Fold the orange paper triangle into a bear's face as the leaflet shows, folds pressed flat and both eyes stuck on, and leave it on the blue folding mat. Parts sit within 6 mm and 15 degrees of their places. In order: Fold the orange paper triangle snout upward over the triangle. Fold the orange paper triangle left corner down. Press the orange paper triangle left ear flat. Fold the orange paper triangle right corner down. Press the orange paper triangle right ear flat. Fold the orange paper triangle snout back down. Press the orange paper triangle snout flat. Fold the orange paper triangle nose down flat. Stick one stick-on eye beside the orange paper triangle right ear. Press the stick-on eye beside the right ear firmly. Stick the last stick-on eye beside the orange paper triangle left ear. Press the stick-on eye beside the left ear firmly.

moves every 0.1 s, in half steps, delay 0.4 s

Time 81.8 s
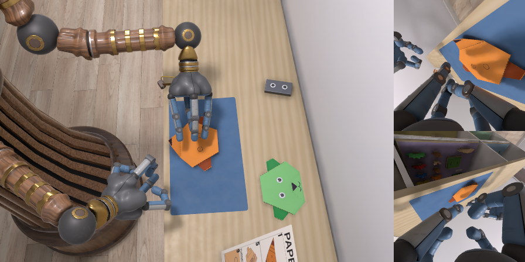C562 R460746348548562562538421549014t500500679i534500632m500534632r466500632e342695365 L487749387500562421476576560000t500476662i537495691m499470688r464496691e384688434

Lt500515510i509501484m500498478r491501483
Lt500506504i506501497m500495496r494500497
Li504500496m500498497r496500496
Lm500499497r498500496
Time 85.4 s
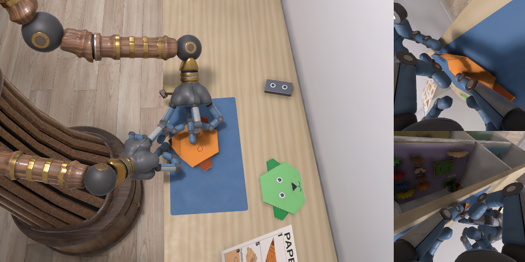C562 R465765382548562562538421548014t500500679i534500632m500534632r466500632e332695353 L487764387500562421476576560015t500500679i534500632m500466632r466500632e388687436

R514488492498496496500 Lt500504502
R517488492496496495500
R518490490494496494500 Lt500505502
R516492489496494495500
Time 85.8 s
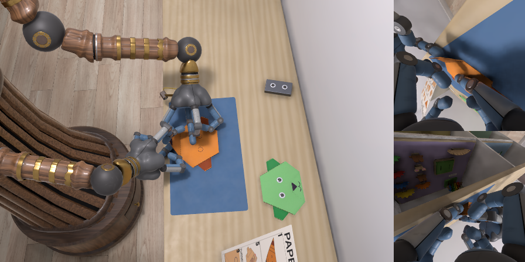C562 R469765382548562562538421549014t500500679i534500632m500534632r466500632e335696352 L487766387500562421476576560012t500497677i534500632m500466632r466500632e388687436

R515496490496494495500 Lt500505503
R516498493496496495500 Lt500503502
R515502495496496495500 Lt500504502
R510504495496496495500 Lt500506503
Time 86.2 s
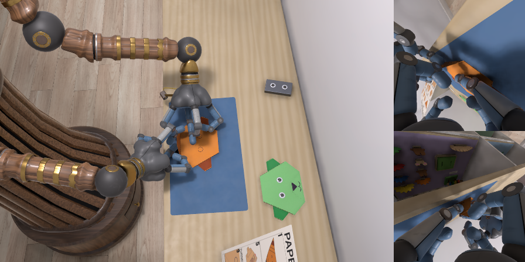C562 R473763380549562562533421552015t500500679i534500632m500534632r466500632e339696351 L487765387500562421476576560013t500498677i534500632m500466632r466500632e388687436

R509504494496496495500
R506508494496496495500 Lt500505503
R502516497 Lt500505503
R501514498
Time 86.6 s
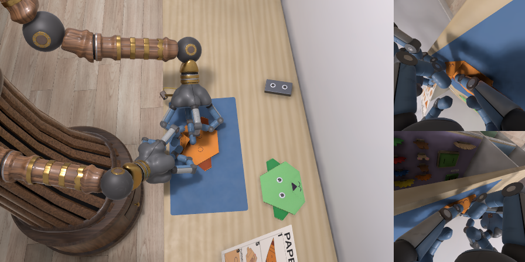C562 R476763378548562562528422556014t500500678i534500632m500534632r466500632e342697350 L487765387500562421476576560013t500498677i534500632m500466632r466500632e388687436

Rt500497502 Lt500506504
Rt500496502 L497494501t500507504e503496490
Rt500495503 L497484501
L496482500t500505502
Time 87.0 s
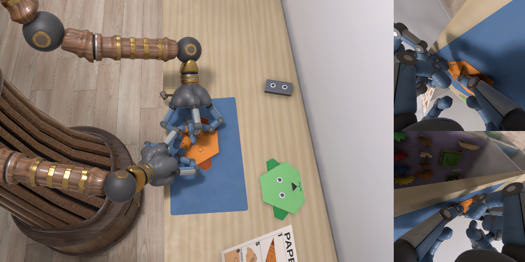C562 R478766377548562562525422558012t500503677i534500632m500534632r466500632e344697350 L487765387500562421476576560013t500498678i534500632m500466632r466500632e388687436

Rt500494503 L493486500
Rt500494503 L488494500t500497498
Rt500493503 L485500502t500496498
Rt500493504 L483506501t500496498
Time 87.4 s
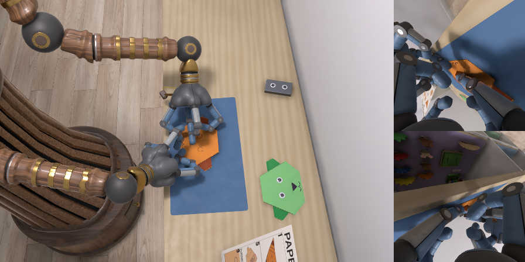C562 R478766376548562562525422558012t500503677i534500632m500534632r466500632e344697350 L487763387500562421476576560019t500504681i534500632m500466632r466500632e387687435

L483510501
L487512502
Rt500493504 L492512502
Rt500492504
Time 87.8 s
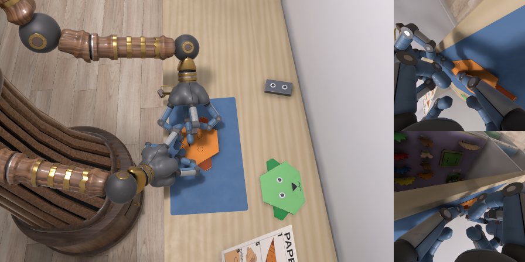C562 R478766376548562562525422558013t500502677i534500632m500534632r466500632e344697350 L484763387500562422476576560016t500501679i534500632m500466632r466500632e384689436

L497502501
R497496501 L497494501t500504502
R497484501t500491504 L498480499
R497474501 L497470501
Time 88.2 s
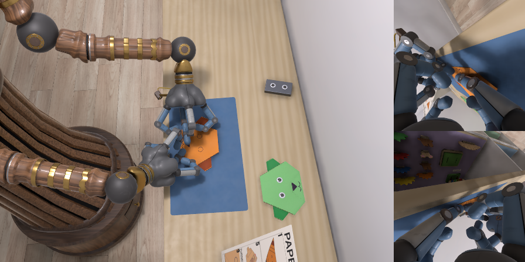C562 R478766376549562562525422558013t500502678i534500632m500534632r466500632e344697350 L482765387500562421476576560012t500497677i534500632m500466632r466500632e383689437

R499468502 L499464502
R497458489500502500500t500504498 L499458509502496501500t500499500
R497444470500504504500t500506497 L498448515506488501500e470508507
R495446443498506508500t500506497 L499450525510480499500e455514520
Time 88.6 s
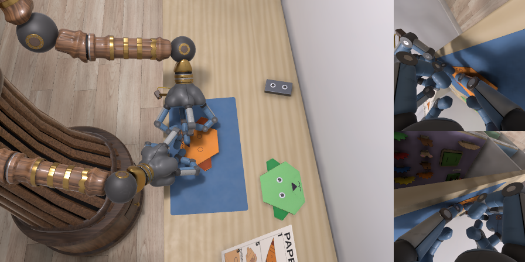C562 R478764376548562562525422558020t500495681i534500632m500534632r466500632e343697350 L482763387500562421476576560016t500501679i534500632m500466632r466500632e381690437

R492458418495508511500 L503460530513474498500
R490468405496510514500 L506468536513472498500
R490470400495512516500t500501500 L509470538513470498500
R491474408493512515500 L510474537511470497500
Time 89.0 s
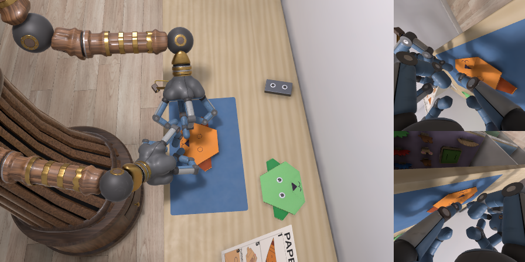C562 R478753371549563560528423558017t500497680i534500632m500534632r466500632e342696350 L482753389505565424471574561015t500500679i534500632m500466632r466500632e374692440

R491476419494510513500 L510474534509474496500
R492478425495510511500 L508472533508474495500e494508625
R492480432497508510500 L507470535508472495500
R493482446495508509500 L505472538508470495500
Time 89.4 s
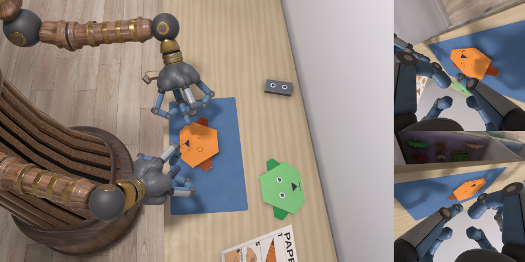C562 R475747350547570554541429557015t500499679i534500632m500534632r466500632e345697349 L485746398522573435458567561015t500500679i534500632m500466632r466500632e365696454

R497488470 L506472532509472494500
L507476530507474492500
L505478526506476494500
L504482521505482496500
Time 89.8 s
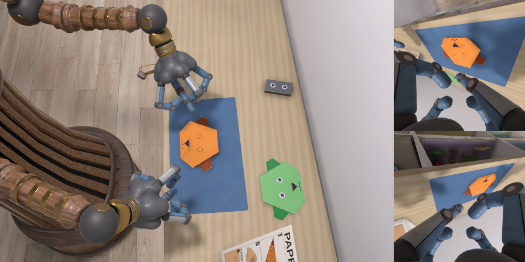C562 R474742333544575548551434556015t500500679i534500632m500534632r466500632e350697347 L488740405537576447448564556015t500500679i534500632m500466632r466500632e364696479

L501490510501490498500
L498498503
L499500502
hold
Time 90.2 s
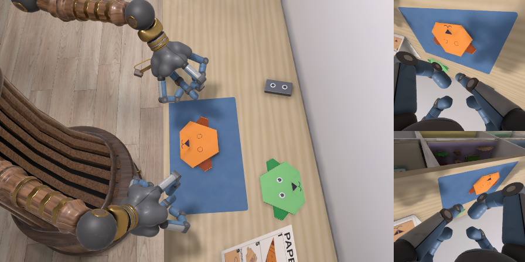C562 R473742331544577547552436556015t500500679i534500632m500534632r466500632e351697347 L490735412549577459440564548015t500500679i534500632m500466632r466500632e362696485

Lt500502501i501500502m500500502r499500502
Lt500514506i512500522m500493518r488500521
Lt500555512i548500543m500470540r452500543
Lt500592504i589500534m500440544r411500534
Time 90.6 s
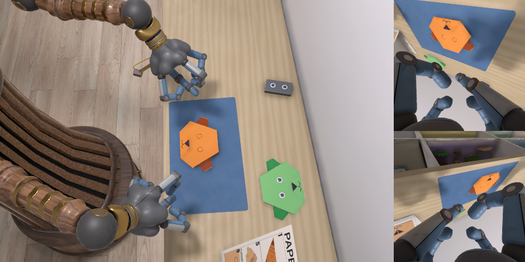C562 R473742331544577547552436556015t500500679i534500632m500534632r466500632e351697347 L491734413551577461439564547015t500500679i534500632m500466632r466500632e362696485

Lt500584496i596500505m500434528r412500511
Lt500558488m500453508r435500486
Lt500526491i530500483r468500483
Li511500492m500493498
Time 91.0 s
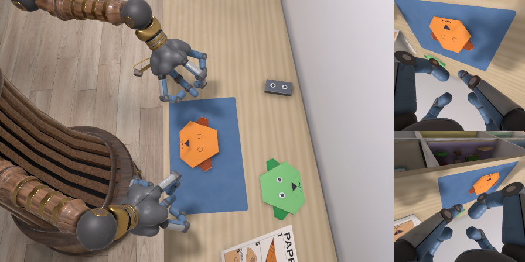C562 R473742331544577547552436556015t500500679i534500632m500534632r466500632e351697347 L491734413550577461439564547064t500533690i559500667m500450662r440500666e362696485

Lt500504498r494500495
B502500500
B509500500
Lr499500499 B521500500
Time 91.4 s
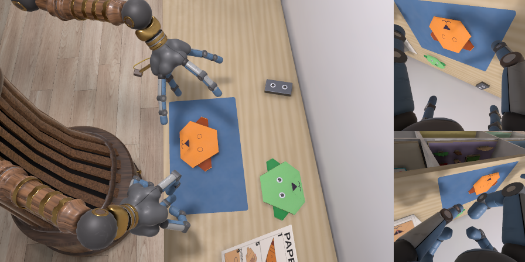C562 R473742331544577547552436556015t500500679i534500632m500534632r466500632e351697347 L491734413550577461439564547195t500608680i642500661m500393680r358500661e362696485

Lt500499500 B533500500
Lr498500498 B540500500
B540500500
B535500500
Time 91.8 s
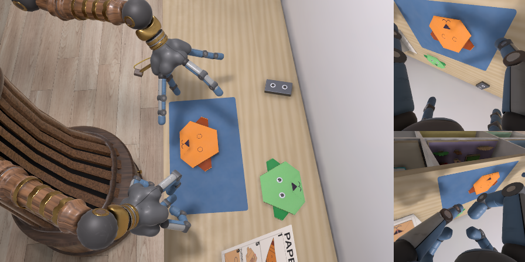C562 R475741331544577547552436556015t500500679i534500632m500534632r466500632e355697347 L492734413551577461439564547195t500610679i646500658m500391679r356500659e366696485

B525500500
R487494499501500498500 B512500500
R488494500
hold
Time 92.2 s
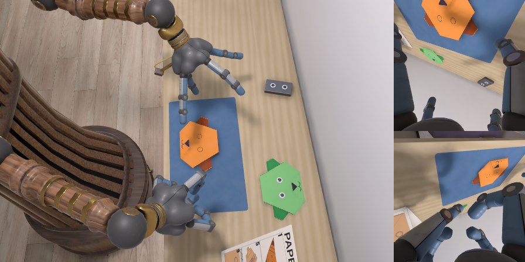C562 R494742331544577547553436556015t500500679i534500632m500534632r466500632e372697347 L511735413550577461439564547195t500609679i646500658m500391679r356500659e384696485

hold
hold
L504504500500500500500
hold
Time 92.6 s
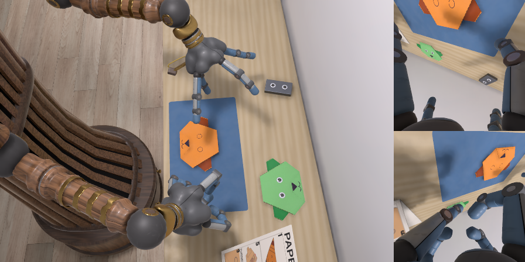C562 R498742331544576547552436556015t500500679i534500632m500534632r466500632e375697347 L515734413550577461439564547195t500609679i646500658m500391679r356500660e386696487

L497498501
hold
hold
L502498504500496504500t500498500m500502500
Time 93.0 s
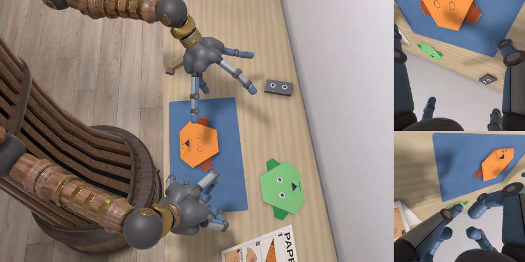C562 R498742331544577547552436556015t500500679i534500632m500534632r466500632e375697347 L515735413551577461439564547195t500609679i646500658m500391679r356500660e386696486

L510500506499492509500t500493500m500507500
L516502508497488512500t500488500m500513500
L519502511498486515500t500489500m500512500
L519502511500484516500t500492500m500512500
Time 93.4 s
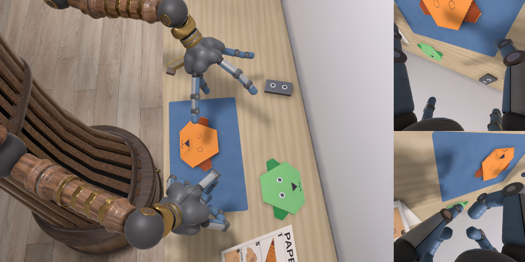C562 R498742331544576547552436556015t500500679i534500632m500534632r466500632e375697347 L515734413551577461439564547195t500609679i646500658m500391679r356500660e387696484

L519502511500482519500t500494500m500512500
L522502514500480519500t500495500m500512500
L522502514501478517500t500494500m500512500
L524502515501478517500t500493500m500512500
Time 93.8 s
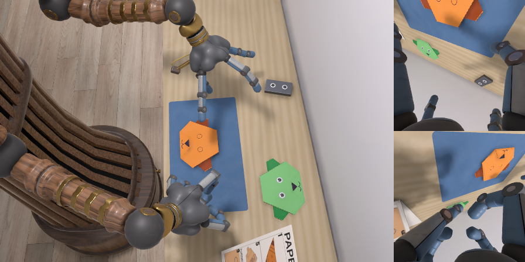C562 R498742331544577547552436556015t500500679i534500632m500534632r466500632e375697347 L519735415546581464429558539173t500597679i646500658m500404679r356500660e388697466

L524502515501478517500t500492500m500512500
L524500515501478517500t500492500m500512500
L522500514501478517500t500492500m500512500
L523502516502478515500t500491500m500512500e550468444
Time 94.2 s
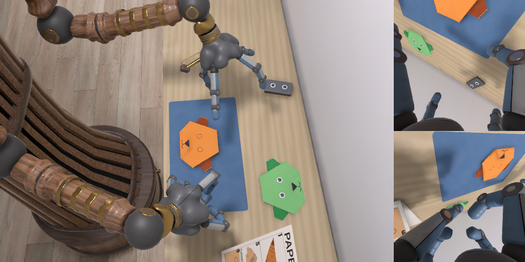C562 R498742331544576547552436556015t500500679i534500632m500534632r466500632e375697347 L524736418539587469416547527152t500589679i646500658m500418679r356500660e395693442

L523502516502478515500t500491500m500512500
L522500514502478515500t500491500m500512500
L524502515505478515500t500490500m500512500
L524502515505478515500t500488500m500512500
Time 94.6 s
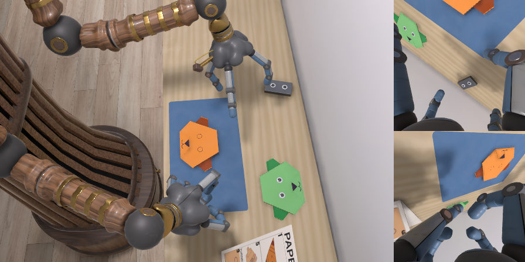C562 R498742331544577547552436556015t500500679i534500632m500534632r466500632e375697347 L529737421531592475407535512127t500579679i646500658m500433679r356500660e406687429

L522500514503478514500t500488500m500512496
L521500515503478514500t500488500m500512492
L522502514506478513500t500488500m500511490
L522504514506478513500t500487499m500512488
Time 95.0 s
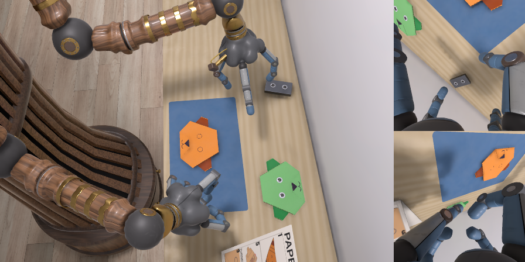C562 R498742331544576547552436556015t500500679i534500632m500534632r466500632e375697347 L535738424523596482403523497101t500567679i646500658m500447679r356500660e417680421

L521506515506478513500t500487494m500511491
L519508514507478511500t500488489m500510494
L521510512505478510500t500489487m500509498
L519512511505478510500t500489490
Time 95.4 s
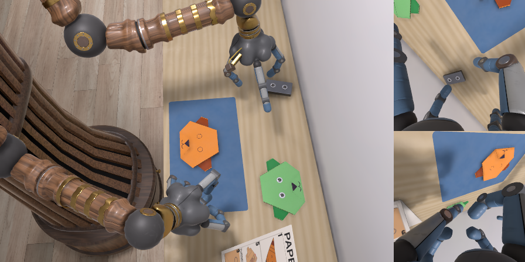C562 R498742331544576547552436556015t500500679i534500632m500534632r466500632e375697347 L540739427515598488403512481071t500552679i646500658m500462670r356500660e428673418

L518514513508478510500t500490494m500504500
L522516514506480509500t500493498
L526518516505484508500t500495499
L526520518t500496500
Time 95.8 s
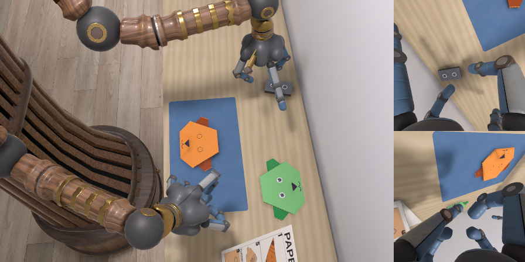C562 R498742331544576547552436556015t500500679i534500632m500534632r466500632e375697347 L545742430507600494407504464043t500536667i646500658m500474663r356500660e438666418

L528520519502496501500t500498500
L525518517t500502499i499500501m500504498r499500499
L519512514t500498500i500500499m500501500r498500498
L506508509t500497498i499500501m500503498r499500499
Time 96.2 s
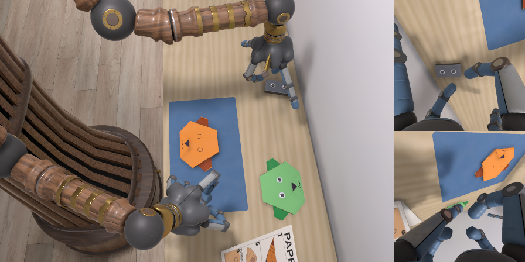C562 R498742331544576547552436556015t500500679i534500632m500534632r466500632e375697347 L550746433500600500412500452031t500527663i646500658m500476663r356500660e449660422

L501500503t500493497i496500503m500506496r501500501
Lt500499500i504500497m500499501r496500496
Li503500497m500497502r496500496
L496502502t500502502
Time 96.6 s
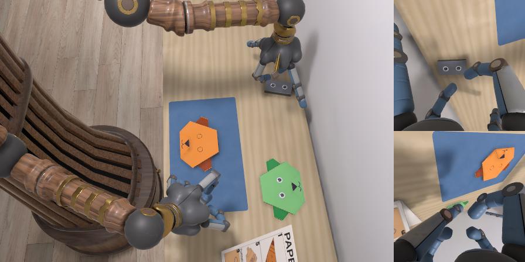C562 R498742331544576547552436556015t500500679i534500632m500534632r466500632e375697347 L556750437499600500413499451028t500525663i644500659m500478662r357500660e455657427

L497516501r496500496
L497532501499502497500
L499540502
L496542502500500500500
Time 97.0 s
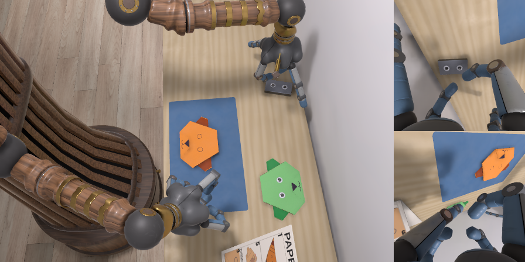C562 R498742331544576547552436556015t500500679i534500632m500534632r466500632e375697347 L556750437500600500413500451025t500523662i645500658m500478662r357500660e454657427

L496536502
L499528502
L499520502
L496514502
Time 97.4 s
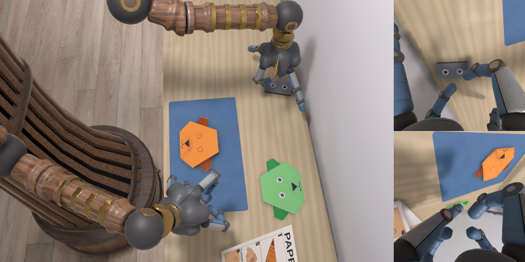C562 R498742331544576547552436556015t500500679i534500632m500534632r466500632e375697347 L556758436500600500413500452027t500523663i646500658m500477663r357500661e456657431

L496508502
L496504502
hold
L497500501
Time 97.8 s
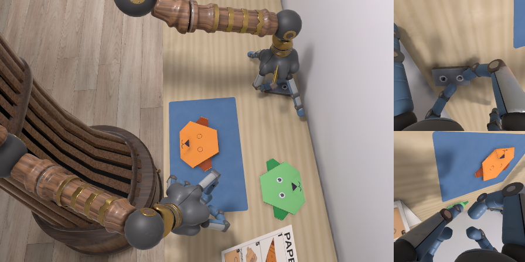C562 R498742331544576547552436556015t500500679i534500632m500534632r466500632e375697347 L556765436500600500413500451027t500523663i646500658m500477663r357500661e458656434

Lt500498500m500502500r497500497
Lt500496501m500504501
hold
L496500502t500496501m500504501
Lt500495500m500505500
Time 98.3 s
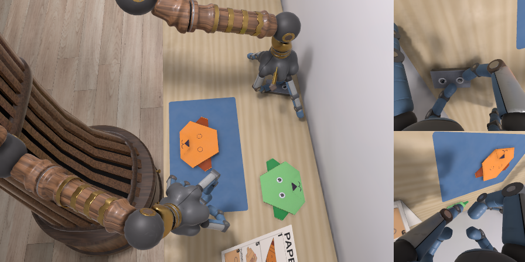C562 R498742331544576547552436556015t500500679i534500632m500534632r466500632e375697347 L556766436500600500413500451026t500523662i646500658m500477662r358500661e459656435

Lt500495500m500505500
Lt500495500m500505500
Lt500501500m500505500
Lt500499499i499500501m500502498
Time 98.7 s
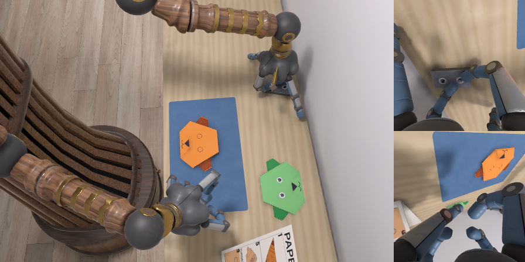C562 R498742331544576547552436556015t500500679i534500632m500534632r466500632e375697347 L556766436500600500413500451015t500517663i646500658m500483663r359500662e459656435

Lt500497497i493500506m500505496r500500499
Lr503500503
L496494502i492500506r505500504
L496488502i492500506r504500503
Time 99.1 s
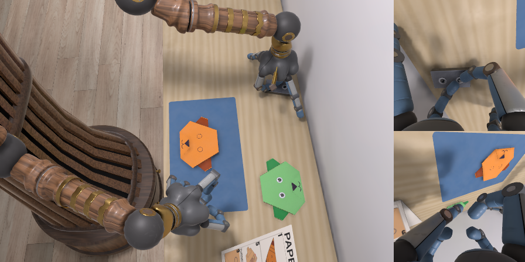C562 R498742331544576547552436556015t500500679i534500632m500534632r466500632e375697347 L556766436500600500413500451011t500516663i646500658m500486663r359500662e459656435

L497482501i492500506m500504497r504500503e502492489
L494478499i492500505r504500503
L479472485i492500505r504500503
L460470469500502500500i492500505
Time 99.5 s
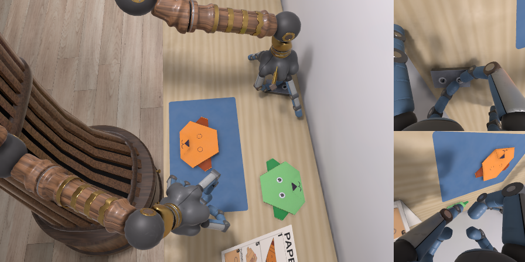C562 R498742331544576547552436556015t500500679i534500632m500534632r466500632e375697347 L556765437500600500413500451011t500516663i637500665m500485663r364500666e458657434

L445466455500508500500i492500504r501500500
L434464446500514500500
L431474444502524501500
L432488442501532503500i499500501r504500503
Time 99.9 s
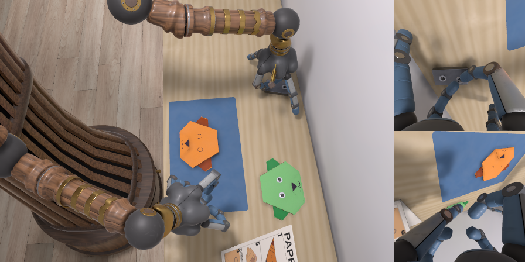C562 R498742331544576547552436556015t500500679i534500632m500534632r466500632e375697347 L552759433500600500412500452011t500516663i627500671m500485663r368500669e451660426

L432498442499534502500r507500504
L432502442499534502500e439526484
L432504442501534503500r501500500e443522486
L432504442502534501500r502500501e444524492
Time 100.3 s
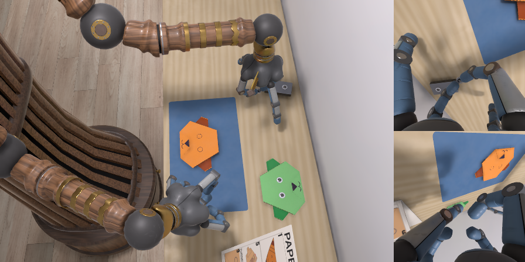C562 R498742331544576547552435556015t500500679i534500632m500534632r466500632e375697347 L538754420501600500405501468011t500516663i621500674m500485663r369500669e434668416

L433504445499534502500r504500502e444524499
L433502445499534502500e449522504
L434502443499534502500e450520505
L434504443499534502500e454518507
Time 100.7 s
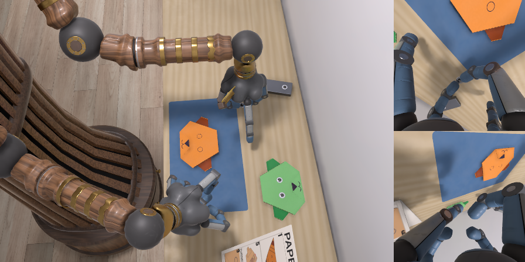C562 R498742331544576547552436556015t500500679i534500632m500534632r466500632e375697347 L523754407501600501400501494011t500516663i621500675m500485663r375500672e419675414

L436502447499534502500e458516507
L438502448499530502500
L443502451499522502500
L449500457500514500500
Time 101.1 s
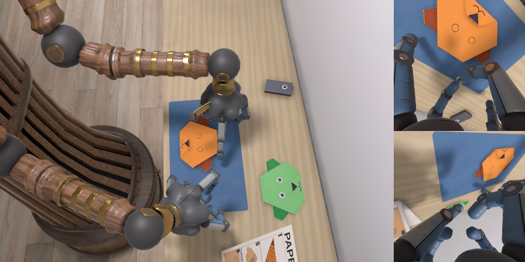C562 R498742331544576547552436556015t500500679i534500632m500534632r466500632e375697347 L509755394501600500402501520011t500516663i621500675m500485663r379500675e406681415

L458500465
L469502474499502502500
L481500489
hold
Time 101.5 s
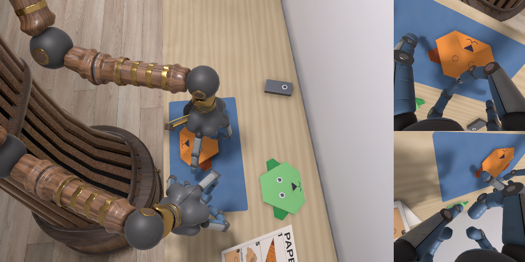C562 R498742331544576547552436556015t500500679i534500632m500534632r466500632e375697347 L496755383501600500407501538011t500516663i621500675m500485663r379500675e397684418

hold
hold
L500518500
L500538500
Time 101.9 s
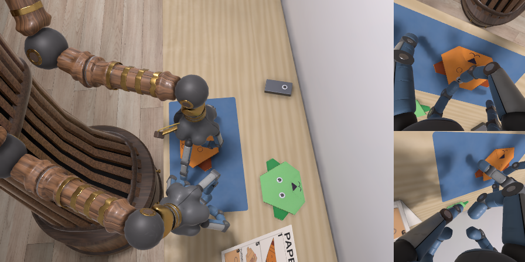C562 R498742331544576547552436556015t500500679i534500632m500534632r466500632e375697347 L492756379500600500408500538011t500516663i621500675m500485663r379500675e395685418

L499540502
L499534502
L499526502
L497518501
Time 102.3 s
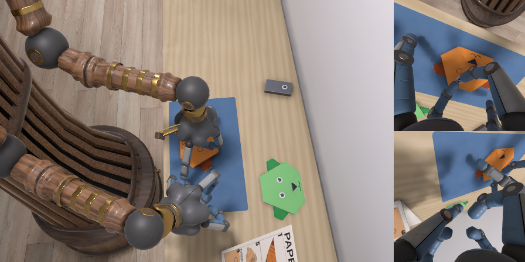C562 R498742331544576547552436556015t500500679i534500632m500534632r466500632e375697347 L492760379500600500408500539011t500516663i621500675m500485663r379500675e396684418

L497510501
L498508503
L498508503
L498508503t500497498
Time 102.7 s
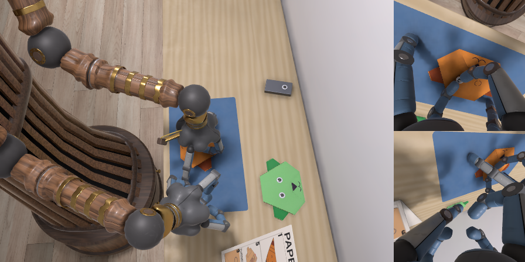C562 R498742331544576547552436556015t500500679i534500632m500534632r466500632e375697347 L492767379500600500408500538011t500516663i621500675m500485663r379500675e396685419

Lt500499499m500501499r501500500
Lt500501500m500499500r501500500
L496508502t500502500m500498500r500500501
Lt500503500m500497500r500500501e501496491
Lt500503500m500497500
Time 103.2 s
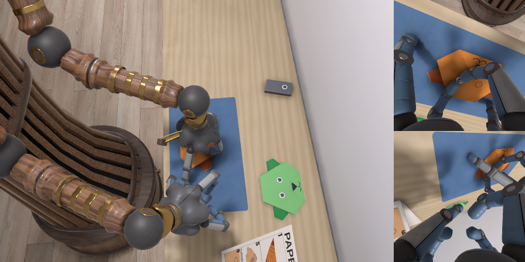C562 R498742331544576547552436556015t500500679i534500632m500534632r466500632e375697347 L492767379500600500408500538011t500516663i622500674m500485663r378501674e397685419

Lt500505500i504500498m500494500r498500498
Li508500496r489499493
Li522500485r488499492
L498506503i521500484r478499484
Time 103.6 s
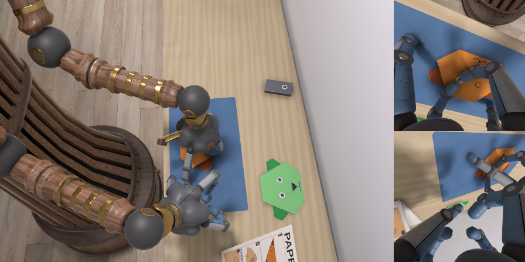C562 R498742331544576547552436556015t500500679i534500632m500534632r466500632e375697347 L492767379500600500408500538015t500518663i622500674m500483663r377501674e396684418

Li518500486r481500485
L499490502i508500493r487500489
L499484502i502500499r498500498
L500482500
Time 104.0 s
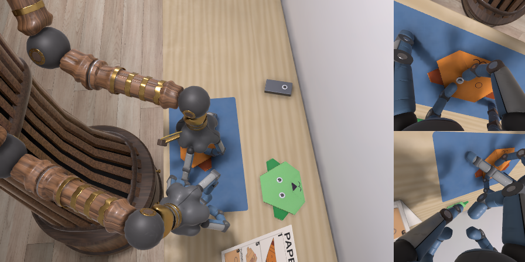C562 R498742331544576547552436556015t500500679i534500632m500534632r466500632e375697347 L492768379500600500408500538025t500522663i635500666m500478663r367500667e396684418

L503484499r502500502
L512488496r499500499
L520494494
L516502493r499500499
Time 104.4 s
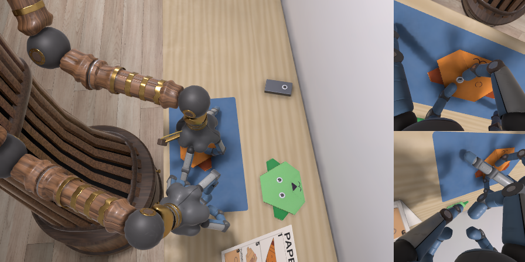C562 R498742331544576547552436556015t500500679i534500632m500534632r466500632e375697347 L492766379500600500408500538025t500522663i647500656m500478663r353500657e396684418

L508508498
L503512502
L499514502
L497512501
